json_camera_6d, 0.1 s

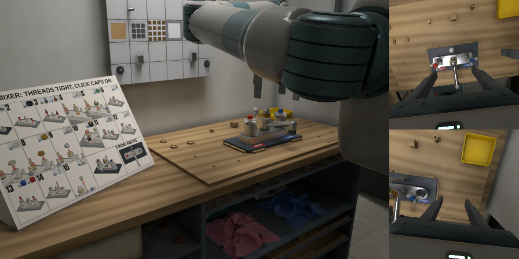R 421 -132 1272, 0 95 30, 82 -17 54, 69. L 258 -127 1115, 0 95 30, 82 -17 55, 110. Base. Camera 398, 0 -96 -29
{"right": {"position": [0.421, -0.132, 1.272], "rotation": [-0.570, -0.243, 0.785, 0.822, -0.173, 0.542], "gripper": 0.069}, "left": {"position": [0.258, -0.127, 1.115], "rotation": [-0.572, -0.246, 0.782, 0.820, -0.173, 0.546], "gripper": 0.110}, "base": [0.000, 0.000, 0.000]}

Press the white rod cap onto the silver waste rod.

{"right": {"position": [0.421, -0.131, 1.273], "rotation": [-0.570, -0.243, 0.785, 0.822, -0.174, 0.542], "gripper": 0.069}, "left": {"position": [0.289, -0.139, 1.065], "rotation": [-0.572, -0.238, 0.785, 0.820, -0.170, 0.546], "gripper": 0.110}, "base": [0.000, 0.000, 0.000]}
